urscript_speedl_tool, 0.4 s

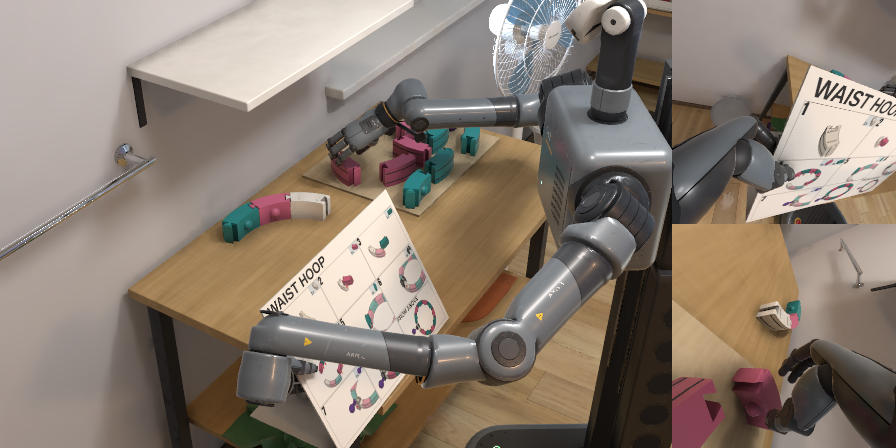R 11 1122 1930, -36 79 49, -81 -1 -59, 50, tips 17 14 124, 27 80 125, 6 80 125, -16 80 121. L -71 1057 1109, 67 50 55, 74 -51 -44, 0, tips 17 -40 124, 24 -52 126, 6 -54 124, -13 -54 120. Camera 1205, -1 57 82, 100 2 0

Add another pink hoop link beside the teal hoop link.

speedl(in_tool([0.033, 0.000, 0.045, 0.00, 0.00, 0.00]), a=5) # right
rq_move(122) # right
set_thumb([0.000, 0.000, 0.000]) # right
set_index([0.000, 0.000, 0.000]) # right
set_middle([0.000, 0.000, 0.000]) # right
set_ring([0.000, 0.000, 0.000]) # right
speedl(in_tool([0.000, 0.000, 0.000, 0.00, 0.00, 0.00]), a=5) # left
rq_move(255) # left
set_thumb([0.000, 0.000, 0.000]) # left
set_index([0.000, 0.000, 0.000]) # left
set_middle([0.000, 0.000, 0.000]) # left
set_ring([0.000, 0.000, 0.000]) # left
